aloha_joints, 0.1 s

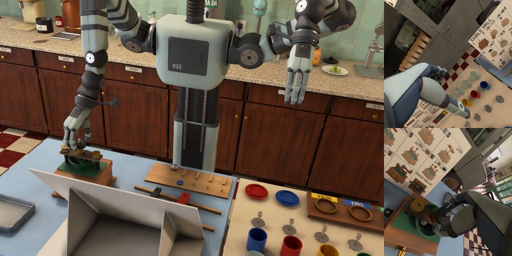R joints 142 10 4 129 17 24 11, 463 -249 182, -1 1 -100, 96 -26 -1, 44, tips 13 11 104, 20 67 105, 5 68 105, -8 34 55. L joints 170 61 47 110 79 -17 -47, 438 342 445, 0 0 -100, -100 0 0, 81, tips 13 10 103, 18 -89 104, 3 -89 105, -11 -90 102. Torso joints 814. Base. Camera 1241 282 776, -84 -19 -51, -25 97 6
[2.963, 1.064, 0.819, 1.925, 1.384, -0.289, -0.815, 1.00, 0.013, 0.010, 0.103, 0.018, -0.089, 0.104, 0.003, -0.089, 0.105, -0.011, -0.090, 0.102, 2.472, 0.180, 0.078, 2.257, 0.302, 0.414, 0.186, 0.55, 0.013, 0.011, 0.104, 0.020, 0.067, 0.105, 0.005, 0.068, 0.105, -0.008, 0.034, 0.055, 0.814, 0.000, 0.000, 0.000]

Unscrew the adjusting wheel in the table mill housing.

[2.964, 1.064, 0.819, 1.925, 1.384, -0.289, -0.814, 1.00, 0.013, 0.010, 0.103, 0.018, -0.089, 0.104, 0.003, -0.089, 0.105, -0.011, -0.090, 0.102, 2.427, 0.004, 0.175, 2.199, 0.548, 0.238, 0.743, 0.55, 0.013, 0.011, 0.104, 0.020, 0.067, 0.105, 0.005, 0.068, 0.105, -0.009, 0.034, 0.055, 0.814, 0.000, 0.000, 0.000]
